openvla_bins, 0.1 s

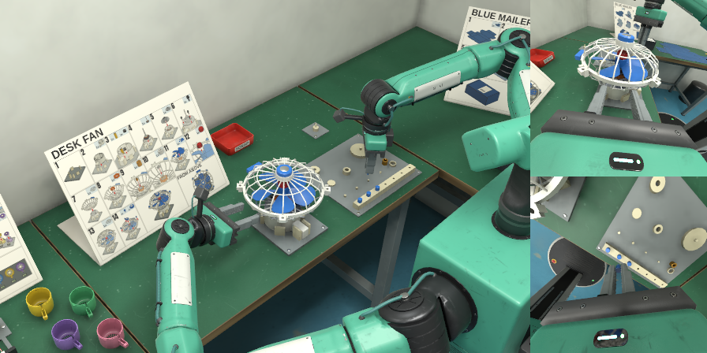R 266 -26 1632, -1 76 65, 5 -65 76, 10. L -44 88 1513, 71 -22 67, 67 49 -55, 44. Base. Camera 1168, 1 -76 -65

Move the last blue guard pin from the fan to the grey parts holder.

140 129 141 128 128 128 1 125 120 118 127 127 129 102 128 128 128
